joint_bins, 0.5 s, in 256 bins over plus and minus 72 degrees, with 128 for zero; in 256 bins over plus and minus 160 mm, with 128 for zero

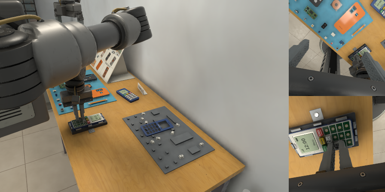R joints 93 -17 -112 117 -68 -8 142, 286 43 891, 0 0 -100, -98 18 0, 10. L joints 142 40 -117 134 -70 35 -157, 381 264 1173, 0 0 -100, 39 -92 0, 110. Torso joints 773. Base. Camera 48 -606 1384, 58 64 -51, 76 -65 5

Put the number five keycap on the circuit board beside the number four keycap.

131 129 131 130 127 131 129 44 128 128 128 128 128 128 128 255 128 128 128 128
